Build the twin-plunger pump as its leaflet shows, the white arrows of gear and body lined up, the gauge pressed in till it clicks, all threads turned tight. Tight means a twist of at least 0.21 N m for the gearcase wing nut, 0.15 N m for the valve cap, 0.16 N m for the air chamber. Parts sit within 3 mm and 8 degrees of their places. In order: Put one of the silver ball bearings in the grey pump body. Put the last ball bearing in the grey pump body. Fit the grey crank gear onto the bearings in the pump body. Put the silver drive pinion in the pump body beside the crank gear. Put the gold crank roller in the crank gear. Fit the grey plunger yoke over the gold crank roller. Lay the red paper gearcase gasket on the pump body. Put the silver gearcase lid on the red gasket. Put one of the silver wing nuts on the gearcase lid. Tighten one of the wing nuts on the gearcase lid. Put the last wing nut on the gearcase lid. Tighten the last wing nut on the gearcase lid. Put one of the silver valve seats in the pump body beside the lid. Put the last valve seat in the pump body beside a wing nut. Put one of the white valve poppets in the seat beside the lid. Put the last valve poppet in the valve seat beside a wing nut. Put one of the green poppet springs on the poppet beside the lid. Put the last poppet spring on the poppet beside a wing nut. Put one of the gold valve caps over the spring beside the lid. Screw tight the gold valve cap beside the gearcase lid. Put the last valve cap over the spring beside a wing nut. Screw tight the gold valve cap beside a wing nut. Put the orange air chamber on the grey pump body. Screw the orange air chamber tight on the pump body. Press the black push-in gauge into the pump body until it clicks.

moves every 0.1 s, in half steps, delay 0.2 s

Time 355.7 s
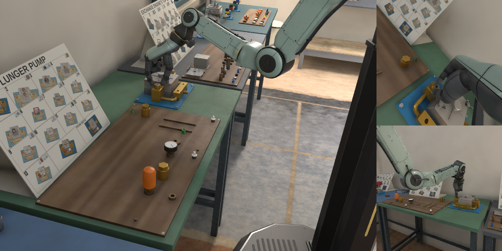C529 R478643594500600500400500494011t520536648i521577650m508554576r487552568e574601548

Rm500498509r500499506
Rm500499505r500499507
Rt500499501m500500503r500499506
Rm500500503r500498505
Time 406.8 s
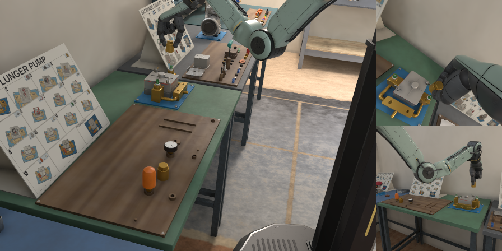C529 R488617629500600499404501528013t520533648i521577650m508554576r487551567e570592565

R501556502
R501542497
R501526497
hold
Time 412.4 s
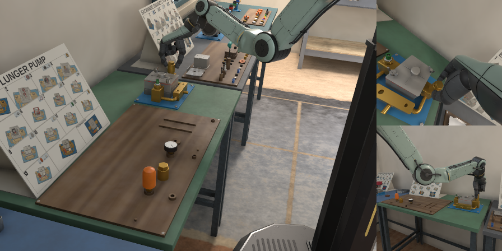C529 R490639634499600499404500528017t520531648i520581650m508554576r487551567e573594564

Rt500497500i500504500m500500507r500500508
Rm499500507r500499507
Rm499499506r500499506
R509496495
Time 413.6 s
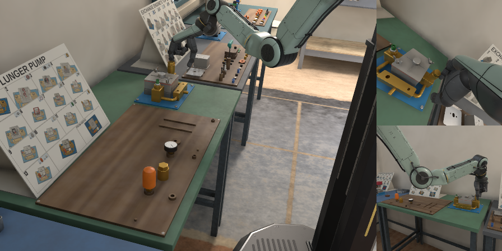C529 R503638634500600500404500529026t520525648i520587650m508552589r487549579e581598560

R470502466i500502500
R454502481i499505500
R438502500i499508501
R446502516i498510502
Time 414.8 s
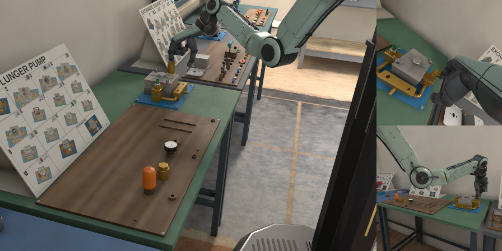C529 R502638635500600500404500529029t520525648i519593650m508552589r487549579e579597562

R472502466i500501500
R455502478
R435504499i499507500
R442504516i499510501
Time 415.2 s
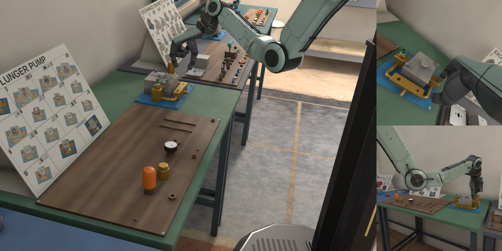C529 R500638627500600500404500528023t520525648i520581649m508552589r487549579e581600557

R486504531i498514502
R523502534
R538498533i499500500
R544498526i499493500
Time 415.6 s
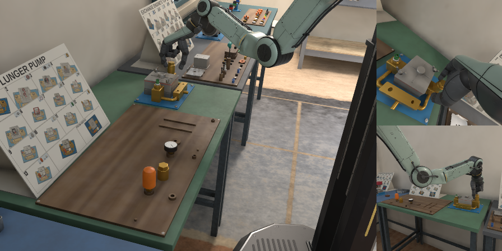C529 R494638631500600499404500528029t520525648i520595650m508553589r487549579e576596561

R550500509i500487500
R544502488i502484499
R521502466i502485499
R493500460
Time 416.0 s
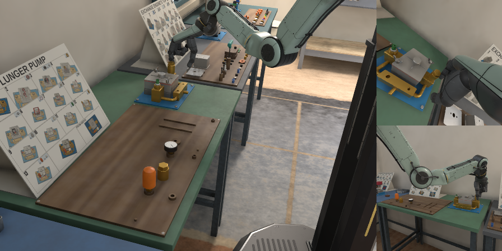C529 R503638634500600500404500528027t520525648i519589650m508552589r487549579e580598560

R473502463i500499500
R454502479i500504500
R435504499i499507501
R444504517i499510501
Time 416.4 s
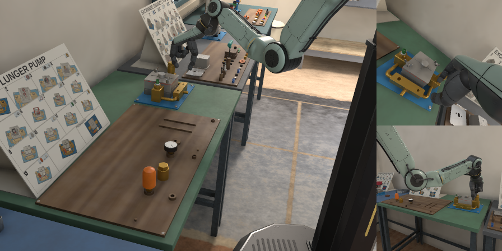C529 R500638627500600500404500528022t520525648i520580649m508552589r487549579e581600556

R486500531i498512501
R521500533i498507500
R528498530i499501500
R529498525i499495500
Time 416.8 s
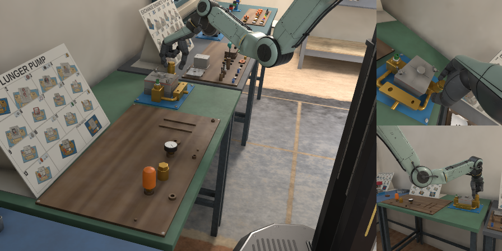C529 R493639631500600500404500528029t520525648i520594650m508553589r487549579e576596561

R531500514i500490500
R537502501i501487500
R539502490i502485499
R530502478i502484499
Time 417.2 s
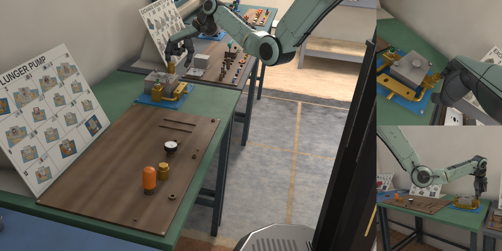C529 R500638635500600500404500529031t520525648i518597650m508553589r487549579e578597562

R510500469i502489499
R490500467i500499500
R479502472i500504500
R471502479i499507500
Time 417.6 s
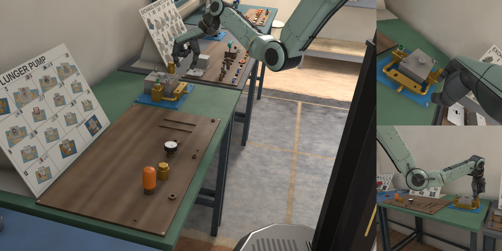C529 R503638630500600500404500528022t520525648i521580649m508552589r487549579e581600557

R463502493i499508501
R456502504i499509501
R453502516i498512502
R469502525i497513501
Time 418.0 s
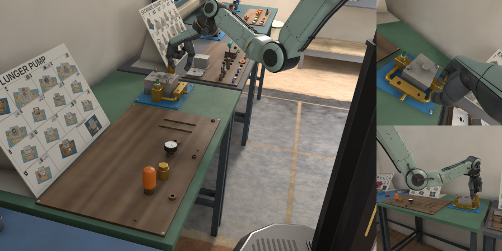C529 R496638626500600500404500528022t520525648i521581649m508553589r487549579e578599557

R504500528
R529498525i500498500
R528496524i501495500
R525500521i501490499
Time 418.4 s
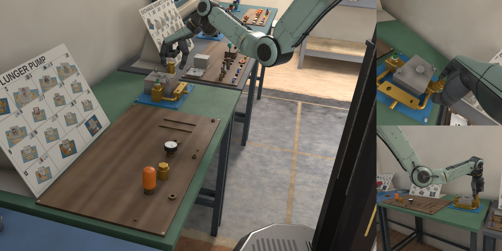C529 R493639631500600500404500528029t520525648i519595650m508553589r487549579e575596561

R528502511i501486499
R536502499i502484499
R541502489i502484499
R529500476i502484498
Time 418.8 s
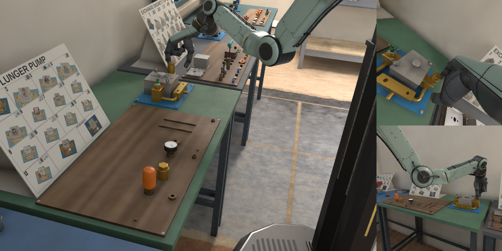C529 R498638635500600500404500529030t520525648i518596650m508553589r487549579e577596562

R508500469i501492499
R488502468i500503500
R479504472i499507501
R473500480i499509501
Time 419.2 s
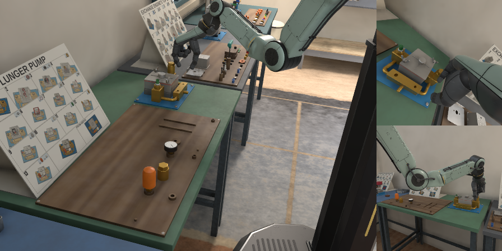C529 R503638630500600500404500528022t520525648i521580649m508552589r487549579e581599558

R463500493i499510501
R455502504i499510501
R450502515i498513502
R459506528i497513502
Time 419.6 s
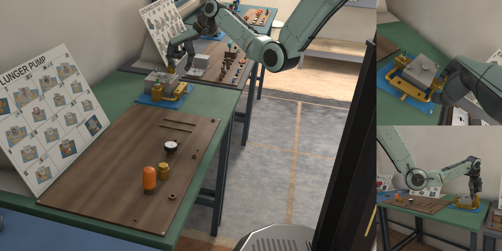C529 R497638626500600500404500528022t520525648i521580648m508553589r487549579e579599556

R479514536i498504500
R494514530i500497499
R500506513i501495499
hold
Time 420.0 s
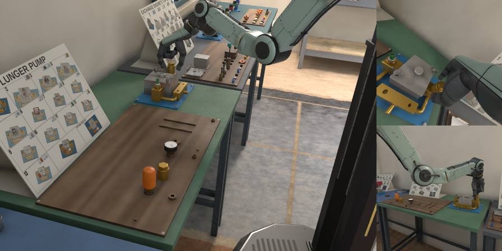C529 R490641632501600499404501528028t520525648i519593650m508553589r487549579e574595562

Ri500498500
hold
Rt500502500i500498500
Rt500504500i500496500
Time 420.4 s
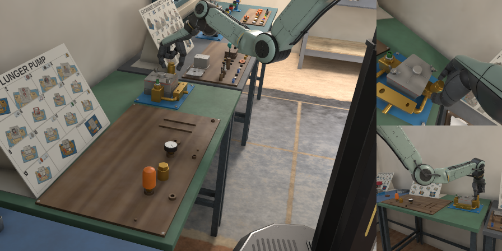C529 R490641633500600500404500528027t520525648i520589650m508553589r487549579e573595563

hold
R500500500t500503500i500496500
Rt500503500i500496500
Rt500503500
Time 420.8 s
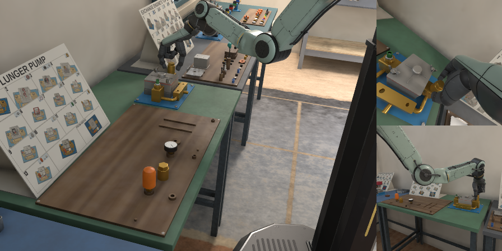C529 R490641633500600500404500528021t520529648i520585650m508552589r487549579e573595563

Rt500503500i500496500
Rt499503500i500496500
Rt499503500i500496500
Rt499503500i500496500
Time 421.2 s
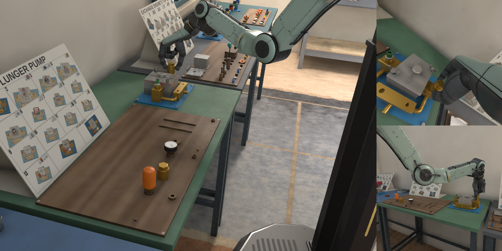C529 R490641633500600500404500528016t520532648i520581650m508552589r487549579e573595563

Rt500504500i500501500
Rt501503499i501496499
Rt501514496i502484496m500500497r500500498
Rt503525492i504474492m500500496r500500496
Rt503528490i505471489
Rt503529490i505471489m500500496r500500497
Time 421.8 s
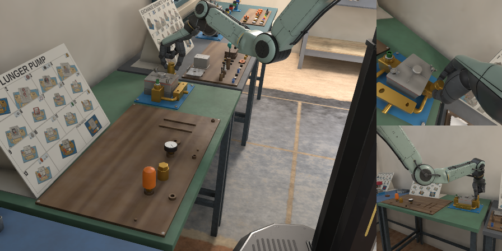C529 R490641633500600500404500528012t519535648i521579650m508553588r487549578e573595563

Rm500500496r500500497
Rm500500496r500500497
Rm500500496r500500497
R500500500500512500500m500500496r500501497
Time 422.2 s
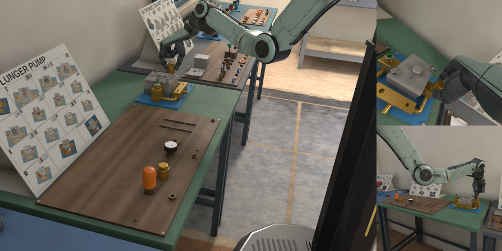C529 R490641633500600500404500528011t519535648i521578650m508553583r487549574e573595563

R500500500500538500500
R500498500500556500500t504529490i505472490m500500497r500501497
R500498500502562499500
R500500500502562499500m500501498r500501498
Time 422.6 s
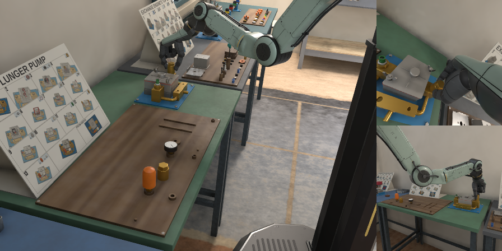C529 R490641633500600499411500546011t519535648i521578650m508553578r487550570e574596560

R500500500502560499500
R500500500500560500500
R500500500500562500500
R500500500501564497500
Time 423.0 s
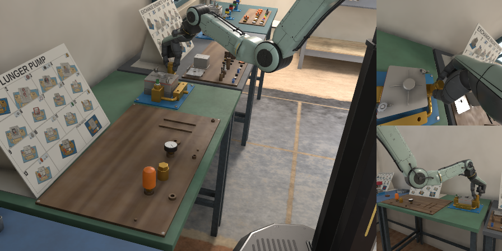C529 R490641633499600499446500584011t518535648i522578650m508554576r487551568e572598553

R502500499501564497500t507529490r500501499
R502500499500568500500
R503498501500556500500t511529490
R503498501501530497500
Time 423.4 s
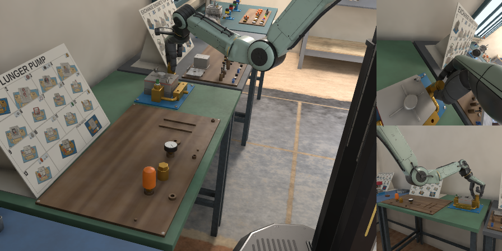C529 R489641633499600500492500600011t514536648i523577650m508554576r487552567e565596552

Rt514529490
R504498499
hold
hold
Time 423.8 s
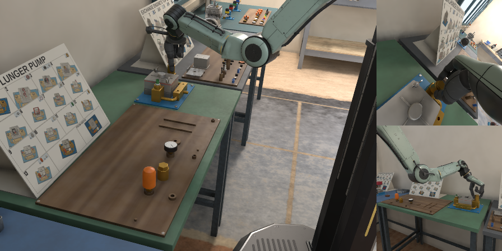C529 R489641633500600501505499600011t514536648i523577650m508554576r487552567e562594553

Rt515530490i502473490
hold
hold
R502498499500500500500t516530489i503473490
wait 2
Rt517530489i503474490
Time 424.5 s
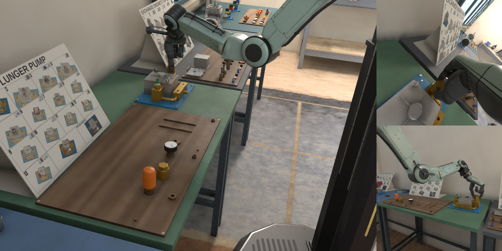C529 R489641633500600501504499600011t514535648i522577650m508554576r487552567e562594552

R502498499500500500500
hold
Rt518531489
hold
Rt514524493i503481494
Rt505508498i501493498
Rt500499500i499500500
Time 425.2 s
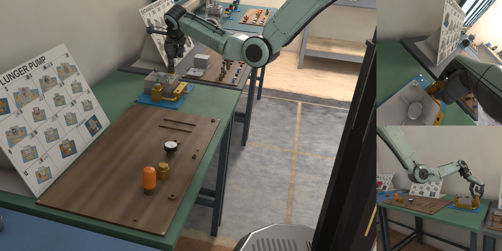C529 R489641633500600501503499600012t514535648i521578650m508554576r487552567e562594552

R500500500i499500500
Rt500499500i499500500
Ri500501500
Rt501498500i500503500
Rt502493500i499507499m500499503r500499503
Rt505490500i499510499m500498508r500499506
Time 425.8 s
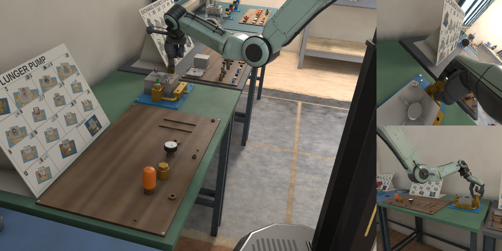C529 R490641633500600501504499600015t514532648i520580650m508554576r487552567e562594553

Rt504493500i499506500m500498509r500499507
Rt503498500i500502500m500499508r500499507
Rm500501506r500499506
R500496500i500499500m500500503r500498505
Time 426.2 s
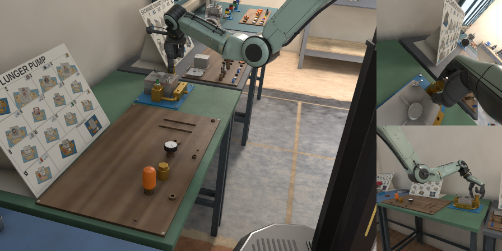C529 R489641633500600501504499600027t518524648i519589649m508552583r487551573e562594552

R500482500500502500500m500501502
R501466497
R501452491m500501501
R500442478
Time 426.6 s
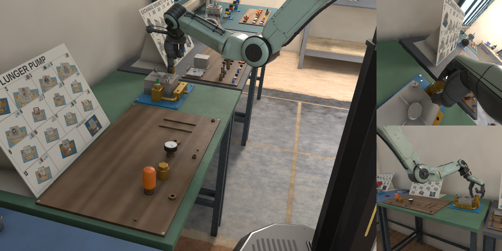C529 R489639633500600501505499600026t519525648i519588650m508552588r487548579e562594553

R499450447500496500500m500500501
R500466415499492498500
R502486392499488498500
R502500382499484498500t501500500
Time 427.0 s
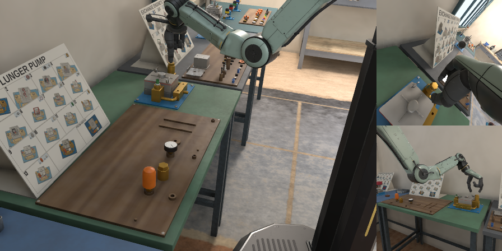C529 R489628625500600501503499600027t519525648i519588650m508552589r487548580e563596548

R504510379497482499500
R501512378497480499500
R501514378497476499500
R501514378497476499500
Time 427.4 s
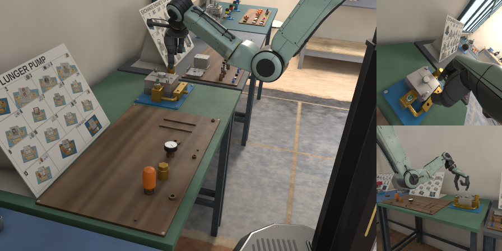C529 R490627603500600502492498600027t519525648i519588650m508552590r487548580e569601538

R503514377497474499500
R503512377497474499500
R501512378498474501500
R500512380498472501500
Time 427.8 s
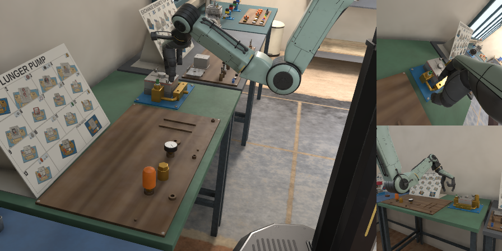C529 R490630576500600501475499597027t519525648i519588650m508552590r487548580e579606528

R501514378497472499500
R501514378497472499500
R501512378497472499500
R503512377497474499500
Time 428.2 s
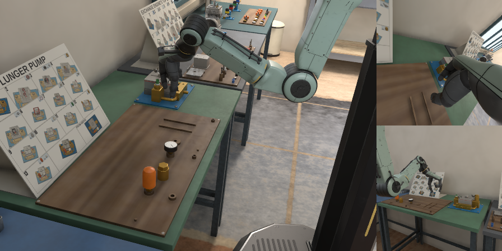C529 R490632550500600501456498590027t519525648i519588650m508552590r487548580e587608521

R502512380497476499500
R502514380497476499500
R501514378497476499500
R501512378497478499500
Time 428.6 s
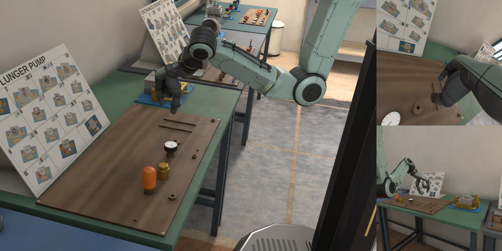C529 R491634523500600502439499579027t519525648i519588650m508552590r487548580e591609517

R501512378497480499500
R502514380496482500500
R501514389496486500500
R501516401498490501500
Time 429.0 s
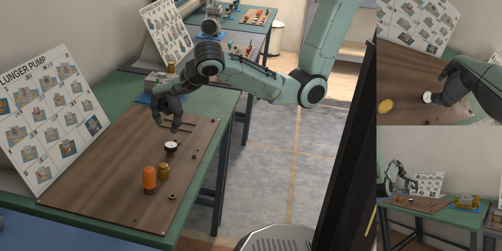C529 R491637493500600501426499567027t519525648i519588650m508552590r487548580e589608511

R501522418
R500526438
R501526463
R500526483
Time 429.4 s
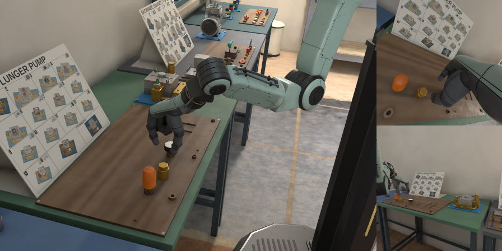C529 R491640475499600501422499563027t519525648i519588650m508552590r487548580e586607506

R500516494
hold
hold
hold
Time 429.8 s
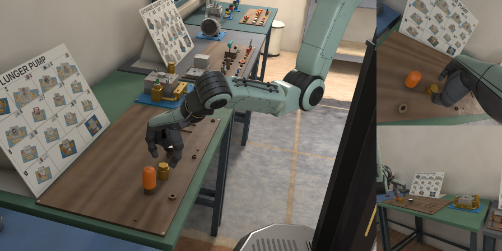C529 R491645470500600500422499563027t519525648i519588650m508552590r487548580e585606504

R499512503
R499522503499500498500t500505500i500495500m500500499r500500499
R500528500t500500501i500499500m500501500r500500501
R500528500t500503500i500497500r499500500
